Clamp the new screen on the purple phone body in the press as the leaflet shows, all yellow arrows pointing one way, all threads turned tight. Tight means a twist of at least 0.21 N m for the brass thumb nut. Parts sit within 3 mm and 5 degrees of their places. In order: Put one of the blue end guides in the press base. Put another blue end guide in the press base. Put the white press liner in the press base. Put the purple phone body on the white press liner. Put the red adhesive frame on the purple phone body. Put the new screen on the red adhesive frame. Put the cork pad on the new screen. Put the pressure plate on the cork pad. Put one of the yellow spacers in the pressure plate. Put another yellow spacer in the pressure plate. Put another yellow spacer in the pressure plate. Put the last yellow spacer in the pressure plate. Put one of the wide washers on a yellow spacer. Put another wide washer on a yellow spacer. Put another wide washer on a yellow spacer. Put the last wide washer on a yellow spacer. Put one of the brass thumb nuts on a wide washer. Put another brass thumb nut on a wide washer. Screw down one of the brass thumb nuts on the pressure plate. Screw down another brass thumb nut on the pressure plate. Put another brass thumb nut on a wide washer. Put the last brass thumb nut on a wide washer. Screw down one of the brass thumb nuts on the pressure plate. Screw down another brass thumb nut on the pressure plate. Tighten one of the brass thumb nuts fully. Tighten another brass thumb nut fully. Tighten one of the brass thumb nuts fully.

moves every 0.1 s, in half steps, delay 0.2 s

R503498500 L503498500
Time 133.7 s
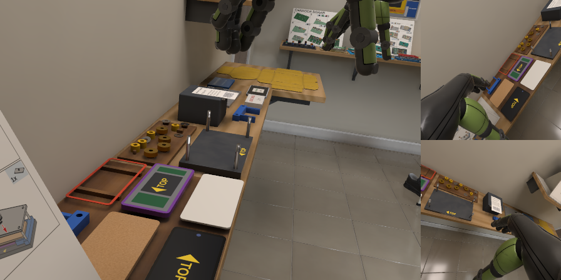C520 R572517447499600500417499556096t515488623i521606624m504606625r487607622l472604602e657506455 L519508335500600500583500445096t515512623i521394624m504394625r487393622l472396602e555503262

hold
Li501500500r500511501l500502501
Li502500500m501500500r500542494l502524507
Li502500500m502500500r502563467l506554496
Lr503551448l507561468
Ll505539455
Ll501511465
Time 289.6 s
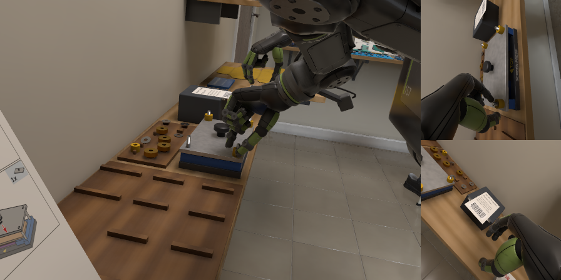C520 R538551517499600500400499494043t515518625i524575626m506576625r490540566l478539560e633515542 L515563415458588479550502413009t515470624i515435625m506456573r490460565l479461558e520489340

L405500492525412480500t500503500
L408500494528412485500
L412500504531412491500
L417500520532412495500e485526553
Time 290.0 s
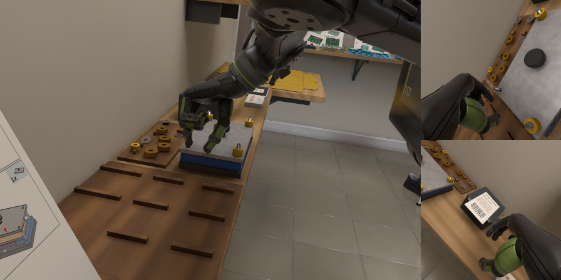C520 R538551517499600500400499494043t515518625i524575626m506576625r490540566l478539560e633515542 L497563413488597477591501459013t515473624i515433625m506457575r490460566l479461560e520491341

L421500535533412501500e487522571
L424500546533412507500
L429502551530412512500
L443506548526424514500
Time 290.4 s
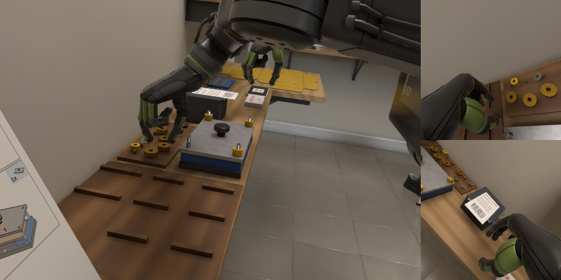C520 R538551517499600500400499494043t515518625i524575626m506576625r490540566l478539560e633515542 L479564420500600498597501524014t515473624i515433625m506457575r490460566l479461560e517498351

L462514542517448511500
L481514529509470508500
L496506513
hold
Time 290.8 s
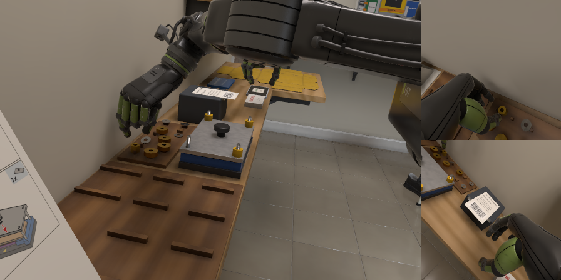C520 R537551517499600500400499494043t515518625i524575626m506576625r490540566l478539560e633515542 L467566430490599511574500567014t515473624i515433625m506457575r490460566l479461560e517505369

hold
L500498497
L500508497
L501524496e500508503
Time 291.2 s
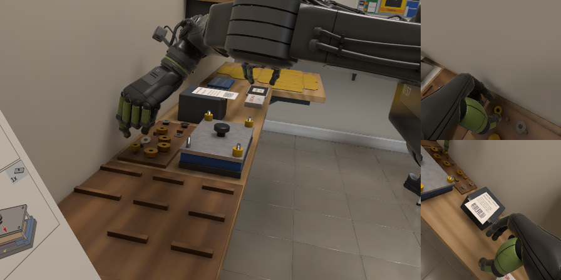C520 R538551517499600500400499493043t515518625i524575626m506576625r490540566l478539560e633515542 L467567431488599512572500569014t515473624i515433625m506457575r490460566l479461560e517507372

L503532497e500514506
L503530497e500516506
L503520497e500512506
hold
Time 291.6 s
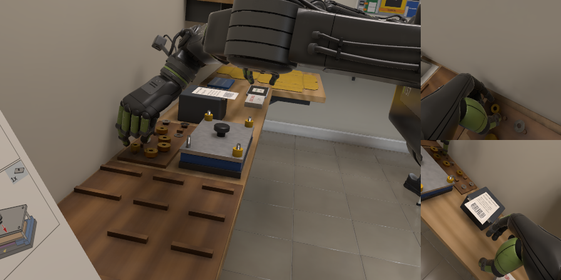C520 R537551517499600500400499493043t515518625i524575626m506576625r490540566l478539560e633515542 L467572431488599512572501569014t515473624i515433625m506457575r490460566l479461560e517508373

L501500499
Lt500495500i500503500
hold
Li500503500
Lt500496500i500504500
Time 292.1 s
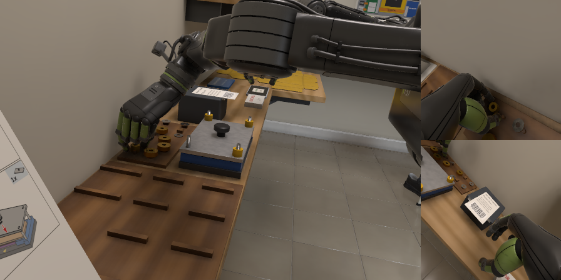C520 R538551517499600500400499494043t515518625i524575626m506576625r490540566l478539560e633516542 L467574431488599512572501569013t515473624i515434625m506457575r490460566l479461560e517510373

hold
Li500504500
Lt500498499i500502499m500500499l500500499
Lt501494498i501506498m500500497r500500498l500500498
Lt501489497i502510497r500500497l501500497
Lm500500497r500500497
